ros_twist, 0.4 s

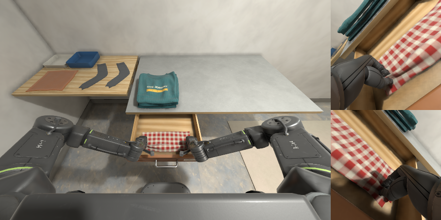R 378 -139 716, -3 0 -100, 100 3 -3, 1, tips 13 27 105, 18 40 105, 3 40 105, -11 40 103, -23 40 92. L 379 126 716, -3 0 -100, -100 2 3, 0, tips 14 -30 105, 18 -43 106, 2 -40 106, -10 -38 102, -23 -40 92. Base. Head 0 52. Camera 128 0 1402, 61 0 -79, 0 -100 0

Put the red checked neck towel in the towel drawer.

right_twist: {linear: {x: 0.034, y: 0.000, z: -0.003}, angular: {x: 0.00, y: 0.00, z: 0.00}}
right_gripper: {position: 0.000}
right_thumb: {thumb_x: 0.000, thumb_y: 0.000, thumb_z: 0.000}
right_index: {index_x: 0.000, index_y: 0.000, index_z: 0.000}
right_middle: {middle_x: 0.000, middle_y: 0.000, middle_z: 0.000}
right_ring: {ring_x: 0.000, ring_y: 0.000, ring_z: 0.000}
right_little: {little_x: 0.000, little_y: 0.000, little_z: 0.000}
left_twist: {linear: {x: 0.036, y: 0.000, z: -0.002}, angular: {x: 0.00, y: 0.00, z: 0.00}}
left_gripper: {position: 0.000}
left_thumb: {thumb_x: 0.000, thumb_y: 0.000, thumb_z: 0.000}
left_index: {index_x: 0.000, index_y: 0.000, index_z: 0.000}
left_middle: {middle_x: 0.000, middle_y: 0.000, middle_z: 0.000}
left_ring: {ring_x: 0.000, ring_y: 0.000, ring_z: 0.000}
left_little: {little_x: 0.000, little_y: 0.000, little_z: 0.000}
cmd_vel: {linear: {x: 0.000, y: 0.000}, angular: {z: 0.000}}
head: {pan: 0.00, tilt: 0.00}
